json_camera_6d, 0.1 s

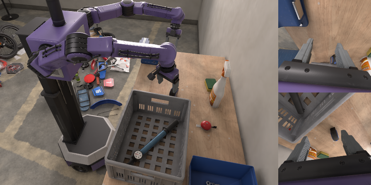R 140 -37 949, 14 59 80, -71 -50 49, 80. L 218 -313 1336, -16 92 37, 93 26 -26, 58. Camera 1742, 1 -71 -71
{"right": {"position": [0.140, -0.037, 0.949], "rotation": [-0.689, 0.637, -0.345, -0.710, -0.501, 0.494], "gripper": 0.080}, "left": {"position": [0.218, -0.313, 1.336], "rotation": [0.331, -0.299, 0.895, 0.930, 0.263, -0.256], "gripper": 0.058}}

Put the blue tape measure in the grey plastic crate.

{"right": {"position": [0.166, -0.082, 1.001], "rotation": [-0.676, 0.669, -0.310, -0.717, -0.497, 0.490], "gripper": 0.080}, "left": {"position": [0.217, -0.313, 1.336], "rotation": [0.330, -0.298, 0.895, 0.930, 0.263, -0.256], "gripper": 0.058}}
